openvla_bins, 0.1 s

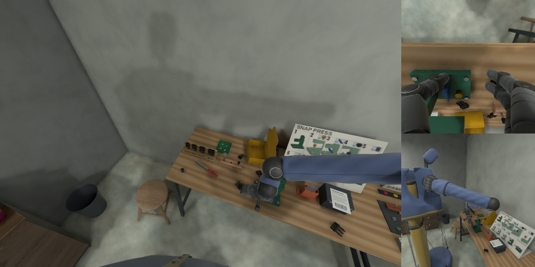R 300 344 848, 12 46 88, -91 -29 28, 81, tips 0 -54 177, 15 50 178, -15 50 178. Base. Camera 883, 0 -71 -70

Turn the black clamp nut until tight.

128 128 128 128 128 128 111 128 128 128 128 128 128 128 128 128 128 128 128
